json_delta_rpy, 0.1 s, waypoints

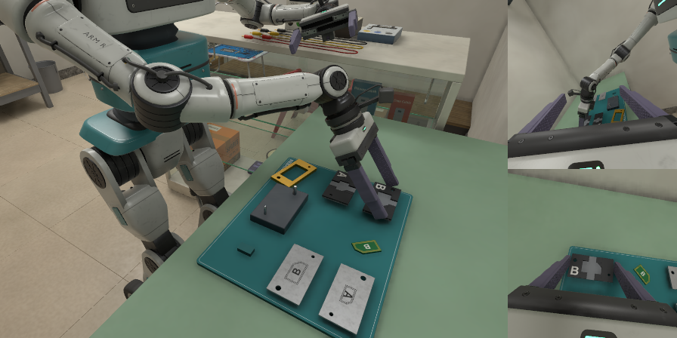R 636 81 31, 59 7 -80, 11 -99 0, 103. L 373 243 269, 39 -92 -7, -87 -35 -34, 128. Base. Camera 714 -469 457, -49 64 -59, 80 60 -1

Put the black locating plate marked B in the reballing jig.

{"right": {"position": {"x": 0.0, "y": 0.0, "z": 5.0}, "rotation": {"roll": -0.3, "pitch": -0.2, "yaw": 0.1}, "grip": 0.73}, "base": {"forward": 0.5, "left": 0.0, "turn_left": 0.0}}
